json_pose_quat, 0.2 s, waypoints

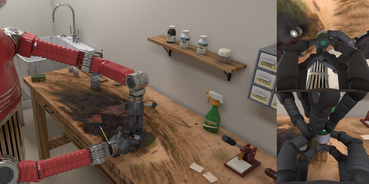R 644 78 105, 60 78 -17, 79 -61 0, 26, tips 19 -21 146, 18 21 146, -18 5 145, -18 -4 145. L 631 81 151, 0 0 -100, 20 -98 0, 23, tips 19 20 146, 18 -19 145, -18 -5 145, -18 5 145. Camera 722 -995 874, -7 89 -45, 99 10 5
{"right": {"position": [0.644, 0.078, 0.105], "rotation": [0.285, -0.686, -0.339, -0.577], "gripper": 0.026, "thumb": [0.019, -0.021, 0.146], "index": [0.018, 0.021, 0.146], "middle": [-0.018, 0.005, 0.145], "ring": [-0.018, -0.004, 0.145]}, "left": {"position": [0.631, 0.081, 0.151], "rotation": [0.001, 0.995, 0.098, 0.002], "gripper": 0.023, "thumb": [0.019, 0.020, 0.146], "index": [0.018, -0.019, 0.145], "middle": [-0.018, -0.005, 0.145], "ring": [-0.018, 0.005, 0.145]}}

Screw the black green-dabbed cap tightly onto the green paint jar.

{"right": {"position": [0.644, 0.077, 0.105], "rotation": [0.286, -0.686, -0.339, -0.577], "gripper": 0.011, "thumb": [0.019, 0.011, 0.129], "index": [0.017, -0.022, 0.121], "middle": [-0.018, -0.033, 0.115], "ring": [-0.018, 0.033, 0.115]}, "left": {"position": [0.631, 0.088, 0.151], "rotation": [0.001, 0.998, -0.063, 0.001], "gripper": 0.009, "thumb": [0.019, -0.011, 0.129], "index": [0.018, 0.022, 0.121], "middle": [-0.018, 0.034, 0.115], "ring": [-0.018, -0.034, 0.115]}}
